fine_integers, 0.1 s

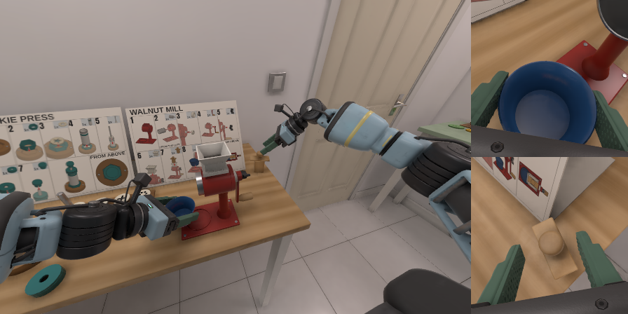R 673 -324 121, 40 54 -74, 80 -60 -1, 56. L 532 12 63, 46 -68 -57, -83 -55 -1, 84. Base. Camera 204 -30 434, 78 -28 -55, -34 -94 0
67257,-32356,12095,-23829,-11851,-9133,5571,53161,1193,6329,21610,-11688,11343,8415,0,0,0

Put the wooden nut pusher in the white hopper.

67888,-31508,10087,-23831,-11850,-9157,5571,53150,1224,6383,21605,-11689,11348,8027,5,0,1
